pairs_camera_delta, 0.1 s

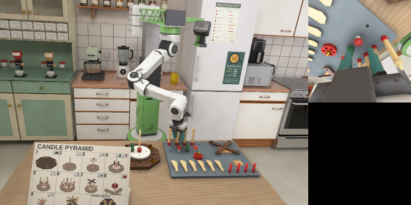R 151 217 1450, 10 84 54, -78 -27 57, 41. Base. Camera 834, 6 -93 -36

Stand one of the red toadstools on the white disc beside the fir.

position x=+8 y=+21 z=+16 rotation rx=+0.1 ry=+0.6 rz=+0.0 | base forward=+0 left=+0 turn_left=+0.0
